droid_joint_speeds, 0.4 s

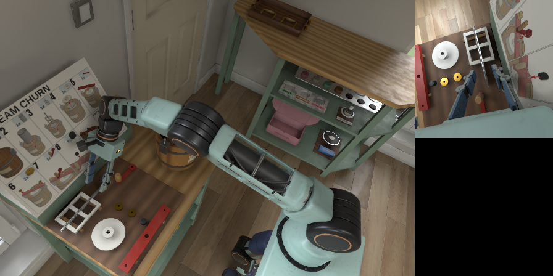R joints -10 67 -23 65 55 64 58, 661 97 877, 0 44 -90, 100 1 0, 46. Torso joints 428. Base. Camera 239 382 1749, 19 -59 -78, -86 -48 16

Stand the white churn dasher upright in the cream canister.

[0.00, 0.04, 0.01, -0.01, 0.01, -0.03, -0.01, 0.72, 0.000, 0.000, 0.000, 0.000]
